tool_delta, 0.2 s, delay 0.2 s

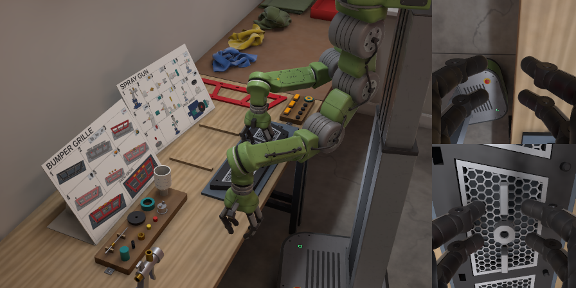R 148 1148 1611, 1 100 0, 91 -1 -41, 32, tips 18 -24 146, 18 24 147, -18 29 147, -18 -29 146. L 69 1093 1113, 0 100 0, -90 0 43, 29, tips 18 23 146, 18 -23 146, -18 -23 146, -18 23 146. Base. Camera 1209, 0 58 81, 100 0 0

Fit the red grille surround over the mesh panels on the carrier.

R525483479500500512528t500486500i500514500m500510500r500489500 L500500500500500500501t500500500i500499500m500499500r500501500 B500500500
